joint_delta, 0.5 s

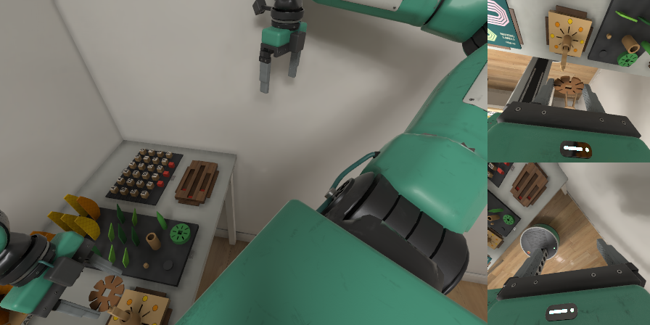R joints 15 111 -1 110 114 -96 18, 409 -526 403, 0 0 -100, 0 -100 0, 110. L joints 96 32 -101 121 114 -68 113, 375 28 202, -37 -25 -89, 53 -85 1, 58. Torso joints 687. Base. Camera 108 -61 654, 47 -52 -71, -74 -67 0

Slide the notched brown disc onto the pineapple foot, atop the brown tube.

R501500499500500500500500 L464520471512453520489497 B500500500
